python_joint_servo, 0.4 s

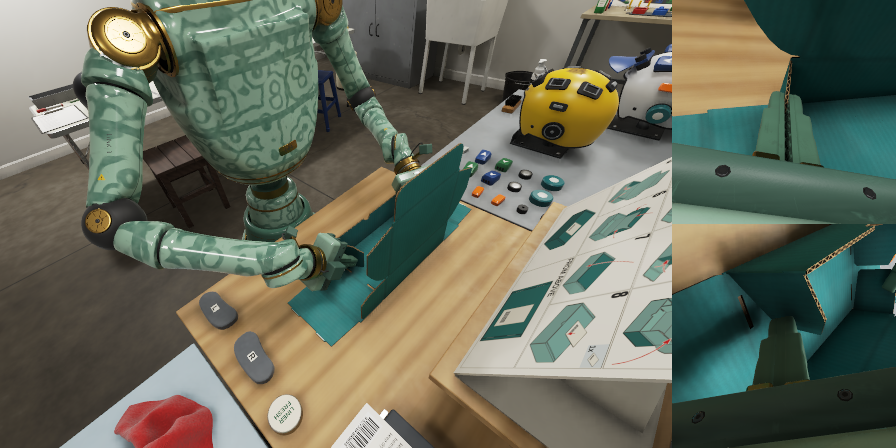R joints 39 40 -59 87 111 -55 35, 454 -101 42, 8 77 -64, 2 64 77, 0. L joints 9 26 -32 101 7 -27 -147, 520 141 63, 84 -37 -39, -39 -92 2, 2. Torso joints 343. Base. Camera 769 -422 591, -53 49 -69, 72 69 -7
right.servo_j([0.686, 0.694, -1.033, 1.526, 1.932, -0.964, 0.603])
right.gripper.move(0.000)
left.servo_j([0.158, 0.458, -0.557, 1.764, 0.126, -0.479, -2.561])
left.gripper.move(0.002)
torso.move(0.343)
base.move(0.000, 0.000, 0.000)

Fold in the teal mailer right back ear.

right.servo_j([0.684, 0.736, -0.932, 1.380, 2.073, -1.023, 0.421])
left.servo_j([0.140, 0.444, -0.545, 1.746, 0.080, -0.436, -2.577])
left.gripper.move(0.000)
